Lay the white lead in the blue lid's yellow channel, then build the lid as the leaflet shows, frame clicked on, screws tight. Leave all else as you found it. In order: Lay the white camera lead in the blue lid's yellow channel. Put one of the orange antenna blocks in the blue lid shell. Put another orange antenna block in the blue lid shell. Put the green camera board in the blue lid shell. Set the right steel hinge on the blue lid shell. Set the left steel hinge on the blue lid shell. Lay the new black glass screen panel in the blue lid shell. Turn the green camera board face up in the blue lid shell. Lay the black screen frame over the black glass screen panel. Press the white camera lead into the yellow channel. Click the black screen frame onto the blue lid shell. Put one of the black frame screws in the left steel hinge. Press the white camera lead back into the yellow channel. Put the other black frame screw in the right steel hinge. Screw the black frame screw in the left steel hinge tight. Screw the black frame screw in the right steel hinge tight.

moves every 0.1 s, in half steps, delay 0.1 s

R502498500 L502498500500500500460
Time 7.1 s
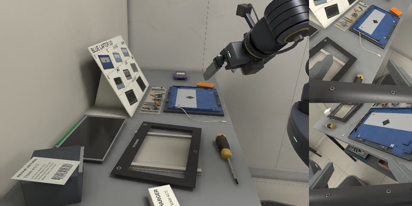C522 R606571524443552437447535577110e676483522 L550547409478565573594495533110e635478359

L502502502497502505460
L506508507494506510460
L512520518486516520500
L517532529477526532460
L522544540467536543460
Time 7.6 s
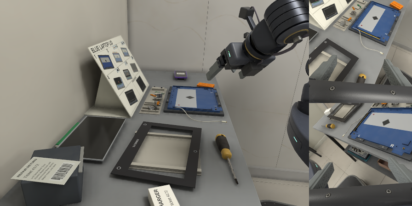C522 R606571524443553437447535577110e676483522 L551550412477568570596506526086e635478359

L522550544462540548460
L526556549456546551460
L526556549456550549472
L526556549455552545500
L528556549455552543500
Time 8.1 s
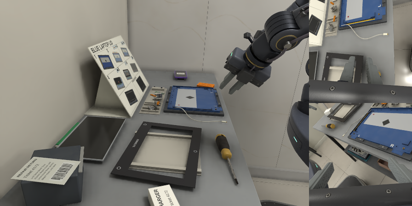C522 R606571524443553437447535577110e676483522 L557564424470579554585548478022e635478359

L528554549454552539500
L525552548453552537500
L523550546452552534500
L525552546452554532500e450496567
L525554546449556530500
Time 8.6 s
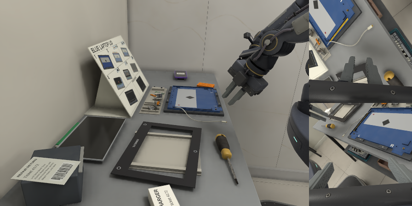C522 R606571524443553437447535577110e676483522 L564578437463586535545550426022e623478365

L523554546447558529500
L520552543447558527500
L518548535452552521500
L516542527458544516500
L513532520468534512500
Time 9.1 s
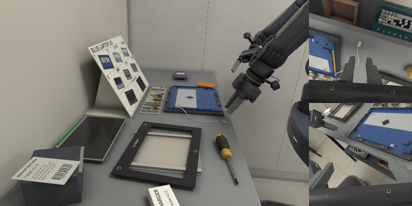C522 R606571524443553437447535577110e676483522 L569592448456588515493513401022e612479389

L507520511479522507500
L503508503490510502500
L502502498498504500500
hold
hold
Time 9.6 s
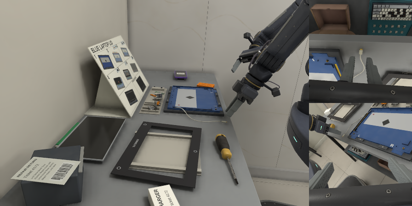C522 R606571524443552437447535577110e676483522 L570595450454588510478500402022e609481399

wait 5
L502498498
hold
hold
L500504498
L496510499
L490520500500502500500
L486524501
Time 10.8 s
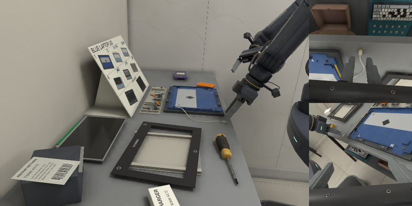C522 R606571524443552437447535577110e676483522 L570596450454588510478500402022e609481400

L488524501
L492520502500500500500
L494514501
L494510499
hold
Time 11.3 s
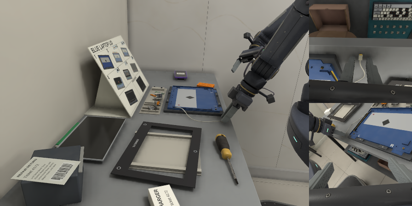C522 R606571524443552437447535577110e676483522 L567602451454588510477500403022e605484405

hold
hold
L502498500500500500485
hold
hold
hold
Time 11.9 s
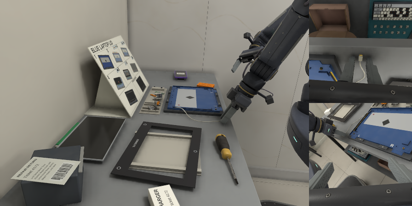C522 R606571524443552437447535577110e676483522 L566603451454588510477500403022e605484405

hold
hold
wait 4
L502494498
L502486500
L505474505
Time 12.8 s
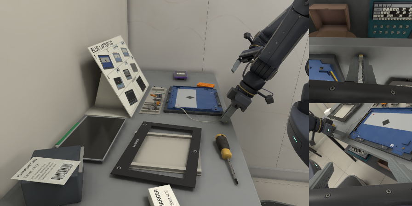C522 R606571524443552437447535577110e676483522 L566602451454588510477500403007e605484405

L510464516500498498500
L519460530499494496500
L528462543499492494500
L533468546499490494500
L533474546501490496500
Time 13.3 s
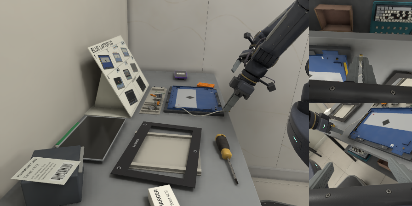C522 R606571524443552437447535577110e676483522 L571594458457590508481500402007e608482402

L529488536502494498500
L523502528500496498500
L518516516
L512524508
L508526500
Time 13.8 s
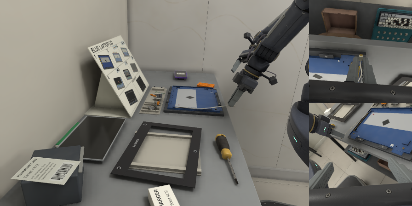C522 R606571524443552437447535577110e676483522 L577593466458591505486500401007e609483408

L505526497
L503524495
L503522497
L504516499
L502510498
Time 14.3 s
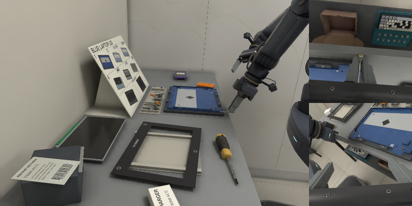C522 R606571524443552437447535577110e676483522 L578600466458591506486500401007e608485414

hold
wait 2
L502500500
L502502500
L502502498
L500502498500500500509
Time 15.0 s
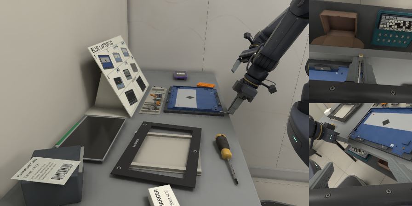C522 R606571524443552437447535577110e676483522 L578601466458591506486500401007e608486415

hold
hold
hold
L502498498
L502488498
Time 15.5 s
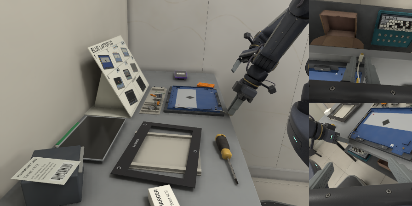C522 R606571524443552437447535577110e676483522 L577601466458591506486500401016e608486416

L500476498
L494460499
L484450502
L461448511500502502500
L437456519500502502524
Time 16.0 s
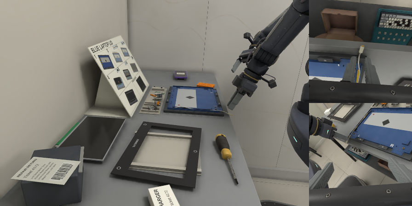C522 R606571524443552437447535577110e676483522 L576594466458591506486500401016e608484410

L408472527500504502500
L387484534501504504500e447530510
L378494538501504506500e441540520
L370498540501504506500
L370498540503504505500
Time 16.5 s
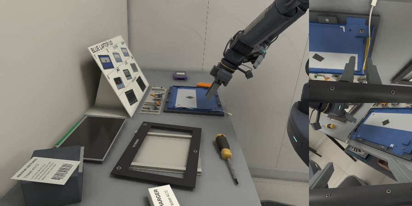C522 R606571524443552437447535577110e676483522 L552588474456590507483499401027e598489410

L372498540503504505500
L378502538501504506500
L385508537501504506500
L410514529501504506500
L433518522501504506500
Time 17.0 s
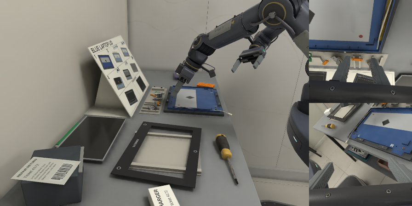C522 R606571524443552437447535577110e676483522 L519589485453588509480500402040e584505418

L460516513
L481510506
hold
L500500498
hold
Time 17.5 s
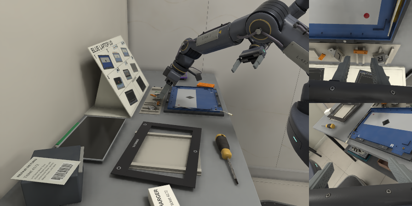C522 R606571524443552437447535577110e676483522 L509592488452587510478500402040e580513422

hold
hold
L498504500
L494510501
L490518500
L486524501502500500500
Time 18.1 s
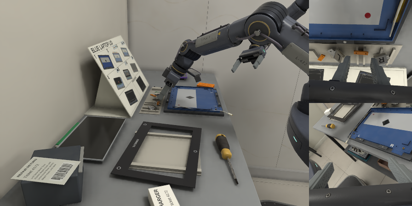C522 R606571524443552437447535577110e676483522 L508594489451587511478500402040e579514423

L486524501
L488522501
L492512500
L494510499
hold
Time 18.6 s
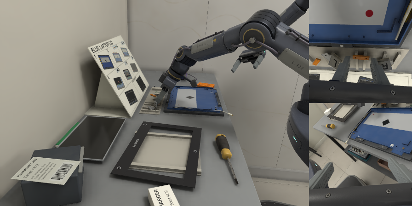C522 R606571524443552437447535577110e676483522 L505600489452587511478500402040e577519424

hold
hold
L502498498500500502487
hold
hold
hold
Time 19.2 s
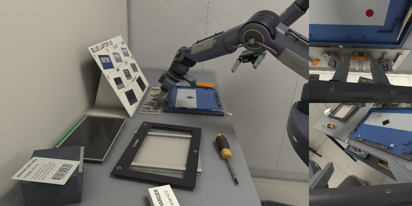C522 R606571524443552437447535577110e676483522 L505600490451586511478500402037e577519425

hold
hold
L502498498500500500492
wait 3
L502496500
L502490500
L504478499
L507466496
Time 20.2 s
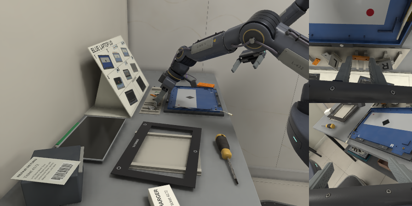C522 R606571524443552437447535577110e676483522 L505599490451586511478500402033e577519425

L516456496500498500500e506480488
L528454498500496498500
L538462495500494500500
L547478497500494500500
L546500496500492500500
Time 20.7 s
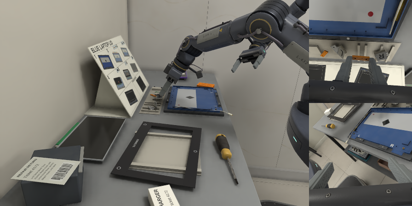C522 R606571524443552437447535577110e676483522 L511590489451586510481500402033e580512422

L542516496
L530528497500496500500
L520530497500496500500
L510526498
L503518497
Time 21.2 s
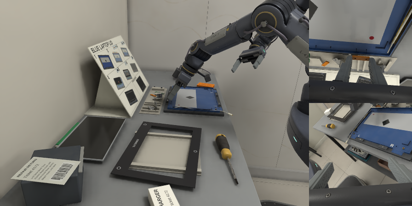C522 R606571524443552437447535577110e676483522 L519595489450587507486500401033e584509424

L502510498
L502504498
hold
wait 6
L502500498
L502502498
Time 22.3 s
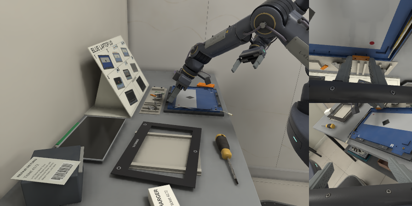C522 R606571524443552437447535577110e676483522 L519597489450587507486500401033e584510425

L503504497
L503504497500500502500
L502502498
L500500498
L498500498
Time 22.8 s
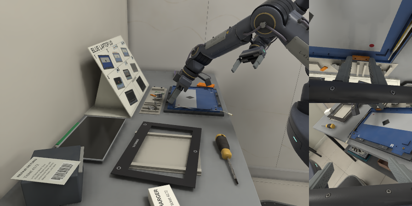C522 R606571524443552437447535577110e676483522 L519598489450586507486500401033e584510425

L498500498
L500502498
L502502498
L502504498
L502502498
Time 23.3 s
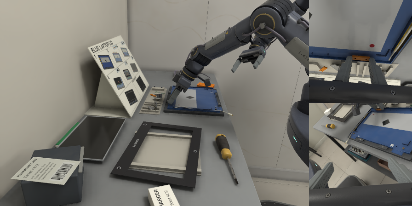C522 R606571524443552437447535577110e676483522 L519599489450586507486500401033e584510425

hold
hold
R498500500505496505460
R495500505512492509460
R491502512525482519460
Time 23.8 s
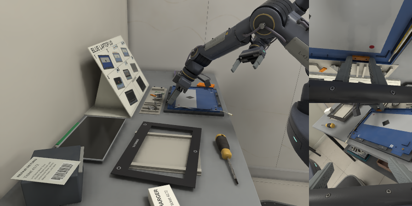C522 R606571525443553437445532577110e676483522 L519599489450586507486500401033e584511426

R488504519535474527460 L502500498500500500510
R483504526545466533460 L502498498500500500508
R482504529550460538464 L502494498
R480504529552458539500 L502484498
R480506531554456539500 L501472496
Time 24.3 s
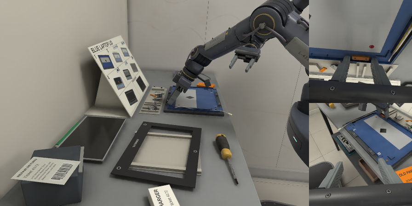C522 R602572531445559441422489562066e675484524 L519599489450586507486500401041e584510426

R479506532554456537500 L499458488502502500500
R479506532551454535500 L494448475500506500519
R479504532551452535500 L487446452500510500500
R480504531551452533500 L485450434500514498500
R480506531553450533500 L479454417500518498500
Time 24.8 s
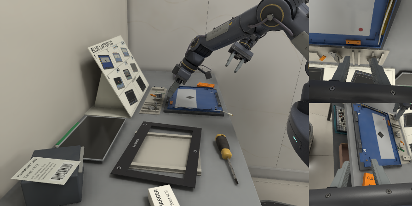C522 R596574540447568449418444511042e673486527 L517588482450586510481500402046e584504418

R480506531550450532500 L477458411500518500500
R480504531550448530500 L478464415500518500500
R481504533550446530500 L483468424500516500500e496486421
R480504531549446528500 L487476443500510500500
R480506531549446526500 L492486465500506500500
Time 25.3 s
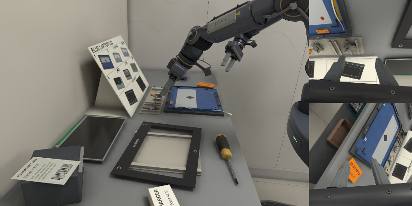C522 R591576549450575457445434449042e670488531 L512578462453586517466500406060e584497397

R480504531549444526500 L499494486
R481506533549442524500
R479506534548442522500
R479504532546442522500
R480504531546440520500
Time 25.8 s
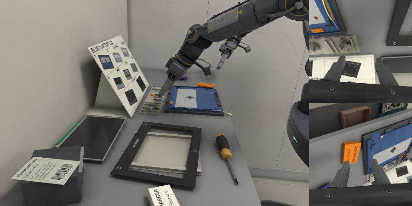C522 R586578558453581466494459409042e668492535 L511577459453587518464500407060e584496392

R483504533547440518500
R482502529542446515500
R485502524536452512500 L501498496
R489502517525464509500
R494500510516478507500
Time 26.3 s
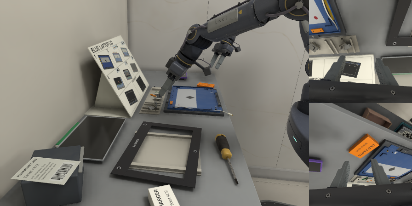C522 R581579565456586474543495410042e665495539 L511577459453587518464500407060e584496392

hold
R500498498502498502500
R502498498
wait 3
R501496496
R503496495
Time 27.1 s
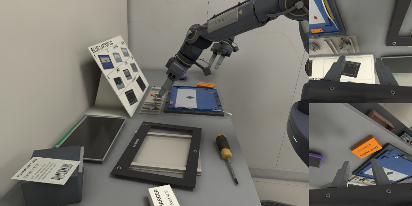C522 R580579566456586475549500413042e665496540 L511577459453587518464500407060e584496392

hold
hold
hold
B503503505
B510513517
B520526535
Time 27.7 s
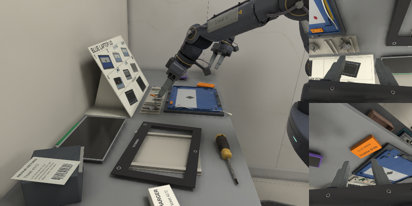C522 R580579566456586475549500413042e664496539 L511577459453587518465500406060e584496392

L494502493 B528538550
B532544558
B531543556
B526535547
B516522530
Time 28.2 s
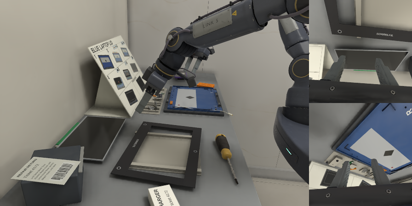C522 R540579534461587468563500423042e628496523 L489578417451587510481500402060e574496364

B507509514
L505496503500500500500
hold
hold
L499502496
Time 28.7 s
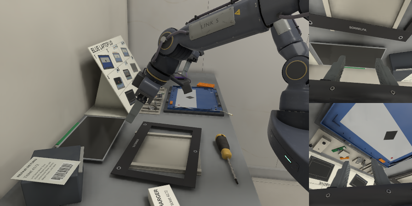C522 R530579524463586466567500426042e618496516 L486577404450587508486500401060e572496355

hold
hold
R493500497
R483506496
R464512494
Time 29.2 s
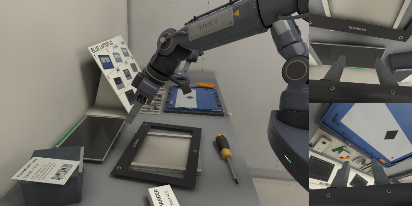C522 R529579523463586466567500426042e617496517 L485577404451587507486500401060e572496355

R449518493
R434524489
R426530488
R427534488
R436536490502500500500
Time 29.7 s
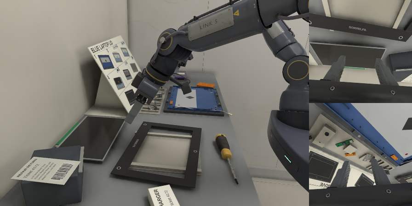C522 R515585522463586466567500426042e605504519 L485577404451587507486500401060e572496355

R453536492
R466532494
R481520496500500502500
R491510498
hold
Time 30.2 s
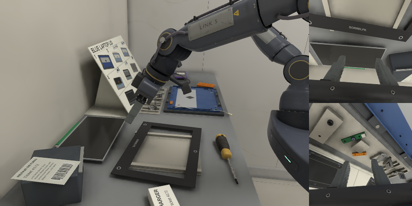C522 R503594520464587466568500426042e594513520 L485577404451587507486500401060e572496355

hold
hold
R502498498
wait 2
R501502496
R499508494
R493518489
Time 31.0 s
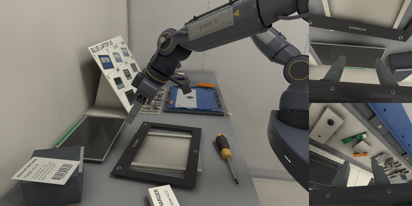C522 R502595520463587466568500426042e594514520 L485577404451587507486500401060e572496355

R491524488
R491524488
R493518489
R494512493
R497508495
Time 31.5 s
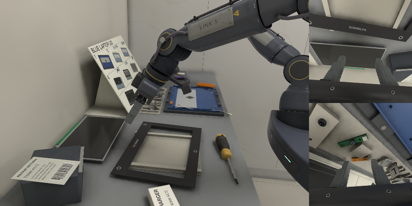C522 R500600518463587466568500426042e591517520 L485577404451587507486500401060e572496355

R499504496
hold
hold
R502498500500500500484
hold
R502498498
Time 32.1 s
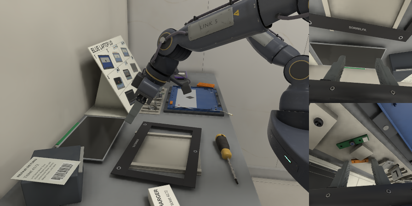C522 R499602517463587466568500426042e590518520 L485577404451587507486500401060e572496355

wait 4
R502498500500500500492
hold
hold
hold
R502494498
R502488498
R504476499500502500500
